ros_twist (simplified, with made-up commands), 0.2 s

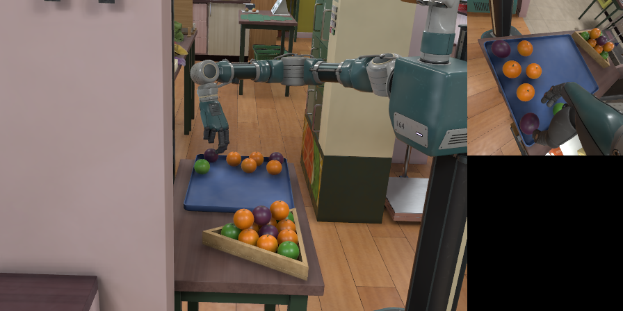R 488 -413 842, 4 -30 -95, -17 94 -30, 54, tips 14 12 124, 24 81 125, 6 82 126, -10 40 66, -21 39 60. Camera 973 1044 1419, -33 -87 -37, -94 34 3

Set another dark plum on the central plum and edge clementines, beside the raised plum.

twist: {linear: {x: 0.003, y: -0.029, z: -0.015}, angular: {x: 0.00, y: 0.00, z: 0.00}}
gripper: {position: 0.054}
thumb: {thumb_x: 0.000, thumb_y: 0.000, thumb_z: 0.000}
index: {index_x: 0.000, index_y: 0.000, index_z: 0.000}
middle: {middle_x: 0.000, middle_y: 0.000, middle_z: 0.000}
ring: {ring_x: 0.000, ring_y: 0.000, ring_z: 0.000}
little: {little_x: 0.000, little_y: 0.000, little_z: 0.000}
